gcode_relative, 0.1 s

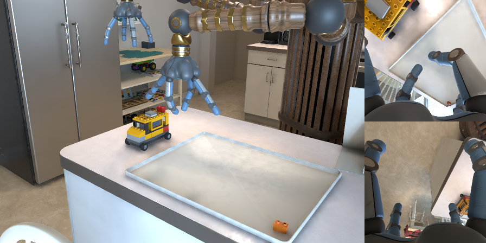R 752 -350 1233, 0 0 -100, 0 100 0, 195, tips 0 -110 179, 109 0 179, 0 109 179, -109 0 179. L 725 269 1077, 1 1 -100, -85 -52 -1, 26, tips 0 23 179, 146 0 158, 0 -23 179, -146 0 158. Base. Camera 1128 1309 1439, -35 -87 -35, -93 37 1

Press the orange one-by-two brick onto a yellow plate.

T2 G91 G1 X-3.1 Y24.8 Z-0.3 A0.1 B0.0 C0.5 S26.0
